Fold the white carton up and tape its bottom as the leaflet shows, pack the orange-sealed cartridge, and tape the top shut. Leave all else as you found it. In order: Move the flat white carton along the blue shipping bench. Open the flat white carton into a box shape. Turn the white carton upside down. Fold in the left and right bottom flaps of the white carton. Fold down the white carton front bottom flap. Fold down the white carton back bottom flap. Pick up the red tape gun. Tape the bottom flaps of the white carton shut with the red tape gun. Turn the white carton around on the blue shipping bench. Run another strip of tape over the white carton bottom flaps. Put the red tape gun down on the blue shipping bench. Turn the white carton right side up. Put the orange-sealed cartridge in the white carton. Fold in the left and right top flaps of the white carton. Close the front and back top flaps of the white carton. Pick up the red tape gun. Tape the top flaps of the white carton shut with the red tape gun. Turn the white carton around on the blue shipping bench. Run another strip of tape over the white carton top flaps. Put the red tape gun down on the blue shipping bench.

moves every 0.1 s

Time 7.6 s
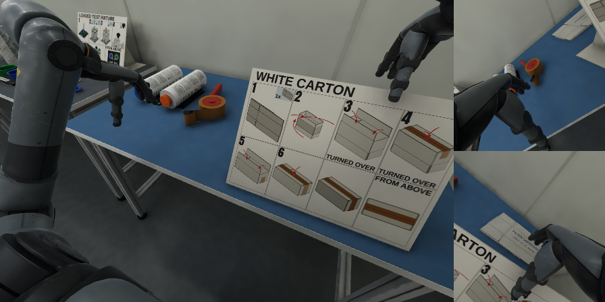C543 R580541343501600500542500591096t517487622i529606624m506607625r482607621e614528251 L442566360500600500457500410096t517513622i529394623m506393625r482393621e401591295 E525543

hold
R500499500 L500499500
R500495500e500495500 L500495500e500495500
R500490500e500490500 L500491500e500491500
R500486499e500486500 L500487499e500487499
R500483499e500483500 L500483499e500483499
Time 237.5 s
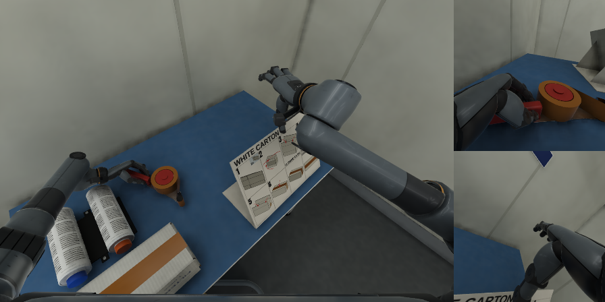C552 R532589362489591541476458587096t517463606i532630606m506631608r480631604e611588269 L416676353570571487471511405016t518471624i525439625m506438624r486438621e400601266 E500552

Lr499504499
Lt501481494i500511496m500506497r499502499
Lt500499500i500500501m500501500r500501500
Lt500501500i500499500m500499500r500499500
Lt500501500i500499500m500498500r500498500
Lt500501499i500498499m500498499r500497500
Lt500502500i500498500m500497500r500497500
Lt500507499i501491499m500492500r499492500
Lt499512500i501487500m500487501r499489500
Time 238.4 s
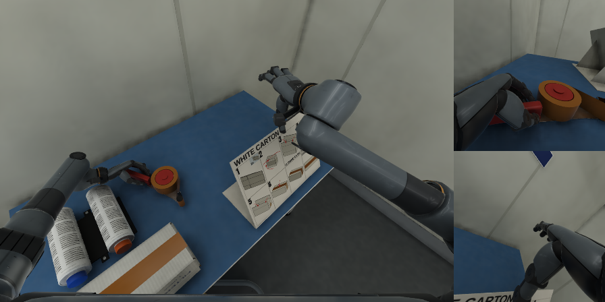C552 R532589362489591541476458587096t517463606i532630606m506631608r480631604e611588269 L416676353569571488471512405029t518477624i525431625m506431624r485431621e399601266 E500552

Lt499513500i501485500m500485500r499486500
Lt499509500m500490500
Lt500504500
Lt500501500i500499500
hold
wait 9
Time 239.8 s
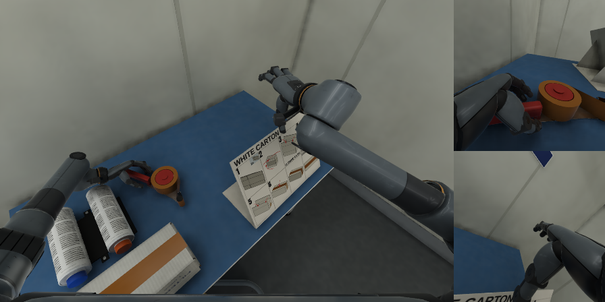C552 R532589362489591541476458587096t517463606i532630606m506631608r480631604e611588269 L416676353569571488471512405052t517488624i527419625m506419625r484419621e399601266 E500552

L500494500
L500483500
L499475500
L500473500
L500472500e484489487
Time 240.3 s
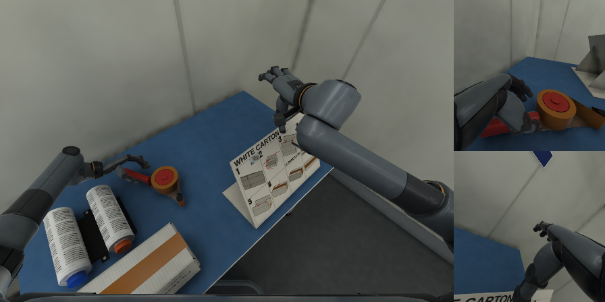C552 R532589362489591541476458587096t517463606i532630606m506631608r480631604e611588269 L416665354569571488471512405052t517488624i527419625m506419625r484419621e394599260 E500552

L500469500e483486487
L500464500
L500459500
L500455500
L500451500
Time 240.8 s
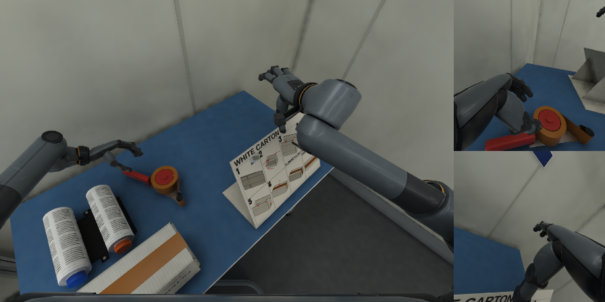C552 R532589362489591541476458587096t517463606i532630606m506631608r480631604e611588269 L416643353569571488471512405052t517488624i527419625m506419625r484419621e385590253 E500552

L501449500
L501447500e485473493
L500448500
L500447500
L500448500
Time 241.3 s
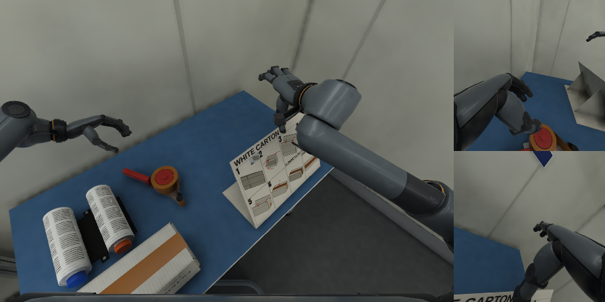C552 R532589362489591541476458587096t517463606i532630606m506631608r480631604e611588269 L416614353569572488471512405052t517488624i527419625m506419625r484419621e378576248 E500552

L500448500
L500459500e494479499
L500481500e497488500
Le500499500
hold
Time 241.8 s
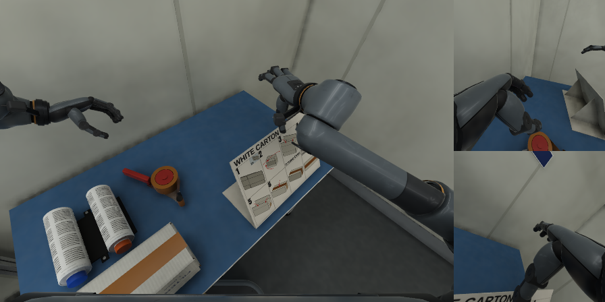C552 R532589362489591541476458587096t517463606i532630606m506631608r480631604e611588269 L416600353569571488471512405052t517488624i527419625m506419625r484419621e375569248 E500552

hold
L500500500
B500500501
B497500506
B491500516
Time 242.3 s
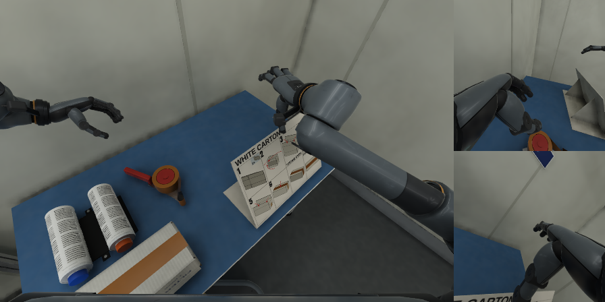C552 R532589362489591541476458587096t517463606i532630606m506631608r480631604e611588268 L416601353569571487471511405052t517488624i527419625m506419625r484419621e375569249 E500552

B484500527
L497499496 B477499534
R497497496 B471499540
L499498496500499500500 B466499547
B462499554
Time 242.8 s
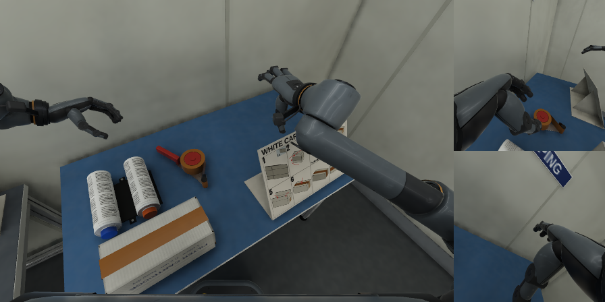C552 R532589363489591541476458587096t517463606i532630606m506631608r480631604e613588269 L416601353569571488471511405052t517488624i527419625m506419625r484419621e376569252 E500552

B459499562
R500500499 B456498568
L499500499 B454498573
B454498573
B455498573
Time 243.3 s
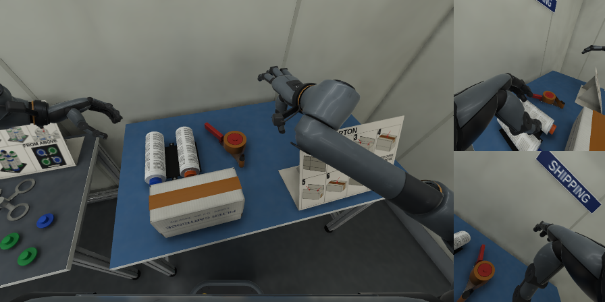C552 R532589362489591541476458587096t517463606i532630606m506631608r480631604e612588270 L415601353569571488471511405052t517488624i527419625m506419625r484419621e376569247 E500552

B457498572
B460498567
L502500501 B463499561
B468499553
B473500545
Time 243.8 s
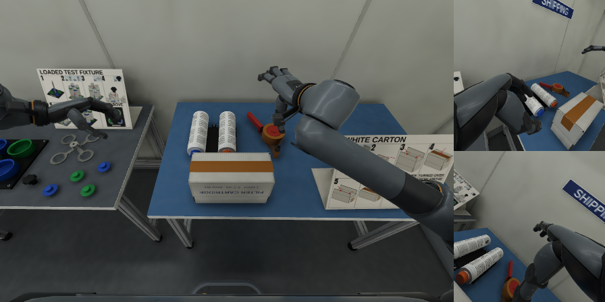C552 R532589363489591541476457587096t517463606i532630606m506631608r480631604e612588270 L415600353569571488471512405052t517488624i527419625m506419625r484419621e376569252 E500552

R502501502 L502500502 B479500536
B486500525
L502501503 B492500515
R503501502 L502501504
R502501502 L502501503
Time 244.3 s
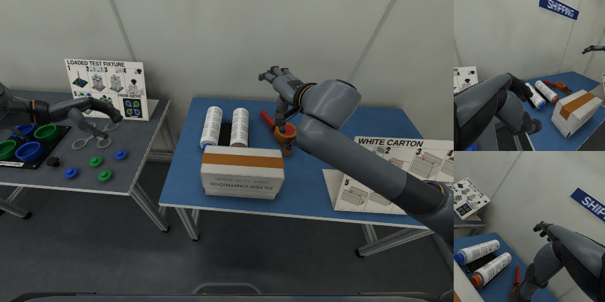C552 R532589362489590541476457587096t517463606i532630606m506631608r480631604e611588270 L416600353569571488471512405052t517488624i527419625m506419625r484419621e375569248 E500552

hold
hold
hold
hold
hold
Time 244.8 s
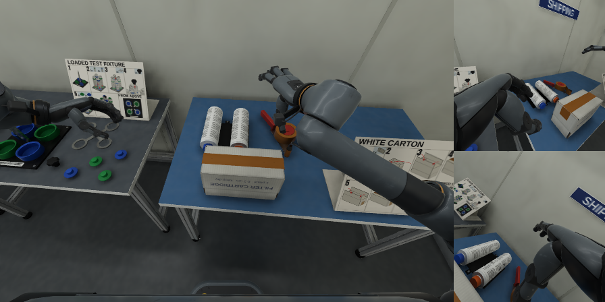C552 R532589363489591541476458587096t517463606i532630606m506631608r480631604e611588270 L416601353569571488471511405052t517488624i527419625m506419625r484419621e375569248 E500552

hold
hold
hold
Lt503498500i500497500
Lt527484499i501485499m500490501r500496500
Lt549462488i504463491m500468500r499484501
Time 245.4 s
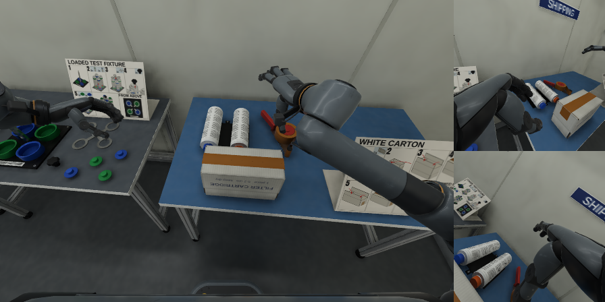C552 R532589363489591541476458587096t517463606i532630606m506631608r480631604e611588270 L416601353569571488471511405052t524485624i527415625m506417625r484419621e375569248 E500552

Lt551441471i506448478m500446490r496458492
Lt525431457m500443478r495452485
Lt495442461i502478485m500460477r496461481
Lt484466476i501492493r498481487
Li501495494m500493493r499490492
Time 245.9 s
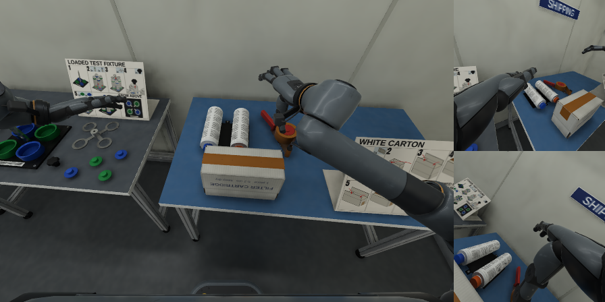C552 R532589363489591541476458587096t517463606i532630606m506631608r480631604e611588269 L416601353569571488471511405030t566402577i533362602m506350604r479364605e375569248 E500552

Lt492495497r499493493
Rt503502502 Lt496497499i500497496r499494494
Rt526518510i500504498m500503500r500501499 Lt495497500
Rt557553507i501508494m500509500r500504498 Lt497498500
Rt564590488i501511492m500518496r499508497 Lt500500499i500499499
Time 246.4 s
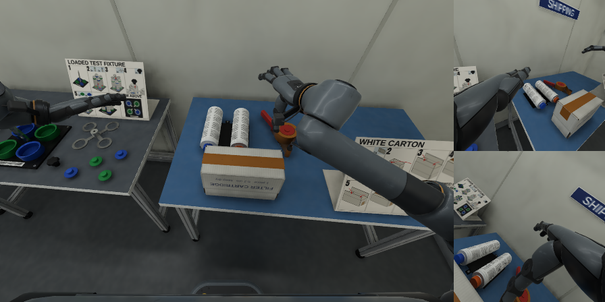C552 R532589363489591541476458587096t543480615i532634604m506635608r479632603e611588269 L416601353569571488471511405028t559397574i533358597m506347601r478356597e375569248 E500552

Rt532611465i501507494m500517495r499511494
Rt492592461m500509497r499507497 Lt500500499
Rt473556474i500502498 Lt499500500
Rt477523490m500502499r500501499
Rr500502498
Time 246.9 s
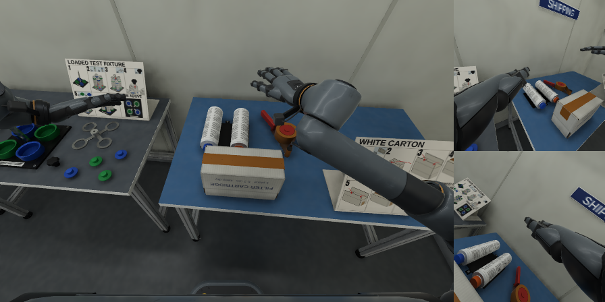C552 R532589363489591541476458587030t565600575i533642597m506651603r478642599e611588269 L416601353569571488471511405028t558397574i533357597m506347601r478356597e375569248 E500552

R499502495497504504500t493504499r500502498 L507500497498497499500
R498506484490511512500 L523500492493492496500
R498507476485517518500 L535500488489488493500
R498506476484519520500 L539499487489486492500
R498505479483519520500 L539499488489486492500e496468492
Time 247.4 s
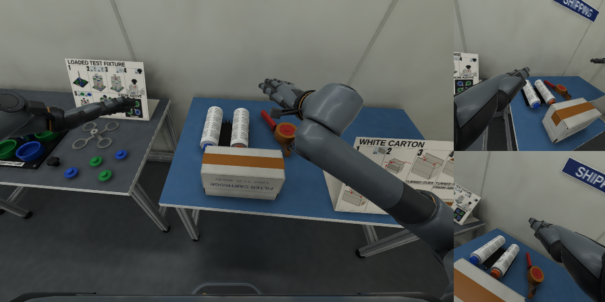C552 R531592354474593527505473596028t558603574i533643597m506653602r478644597e607595267 L429600349577563490488499401028t558397574i533357597m506347601r478356597e373562242 E500552

R500504482482519520500t501500500 L539499490488486492500e498463499
R502502486483519519500 L538500492488486493500
R504502488483519519500 L538500493488486493500
R505501490484517518500 L534499494489487493500
R506500493487515516500 L527498495491489493500
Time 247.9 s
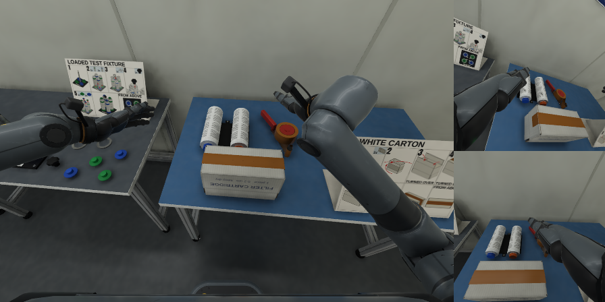C552 R531592345447584512542514590029t560603574i533643597m506653602r478644597e599604265 L450600345586551498512477403028t558397574i533357597m506347601r478356597e374542244 E500552

R507500495489513513500t498501500 L524498496492491494500
R508500496488513513500 L525499496492490494500e497524500
R512501498486515516500e493504498 L529500497490488493500e497547499
R517502498484518519500t500500501e492508494 L531500498489486492500
R521503499483519520500t501499500e501503491 L532498499489485492500
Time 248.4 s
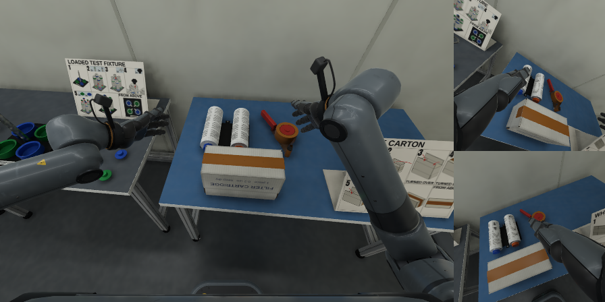C552 R536592344429569510555546570028t559603574i533643597m506653602r478644597e594610263 L464599343591542507525460412028t558397574i533357597m506347601r478356597e374558246 E500552

R523506500484518519500e514495486 L531500500489486492500
R525510500486517518500t499500500e517495480 L530504500490487493500
R522516498492515516500t498501500e507505471 L526510499494489494500
R517526494501511513500t497502500 L519521497499491494500
R510537489510507508500t499501500 L511534495505494495500
